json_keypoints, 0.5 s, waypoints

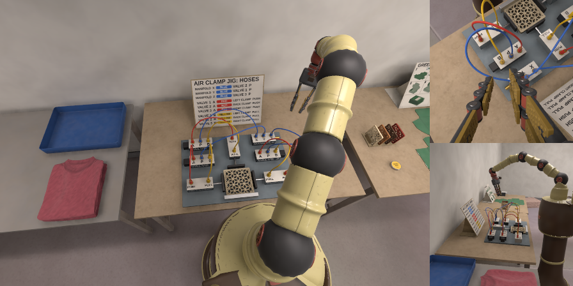R 565 -406 328, -33 31 -89, 68 73 0, 28. Base. Camera 47 165 1111, 49 -14 -86, -29 -96 0
{"arm": {"points": [604.5, -443.1, 435.2, 549.1, -423.4, 327.9, 581.7, -388.6, 328.1]}, "base": [0.0, 0.0, 0.000]}

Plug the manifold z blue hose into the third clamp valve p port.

{"arm": {"points": [538.6, -537.4, 491.0, 500.4, -527.3, 375.2, 537.2, -497.1, 375.5]}}
